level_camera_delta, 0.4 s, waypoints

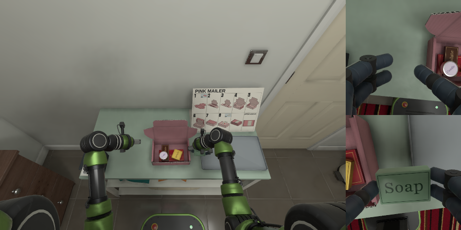R 148 877 362, 5 99 12, 100 -4 -4, 57, tips 0 -36 145, 12 37 147, -12 37 147. L -209 746 355, -1 90 44, 100 0 2, 26, tips 0 22 145, 12 -21 146, -12 -21 147. Base. Head 0 54. Camera 985, 0 82 57, 100 0 0

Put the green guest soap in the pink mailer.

R393510512501500501485t500516497i500487498m500486498 L500500501500500500499t500500500i500500500m500500500 B500500500
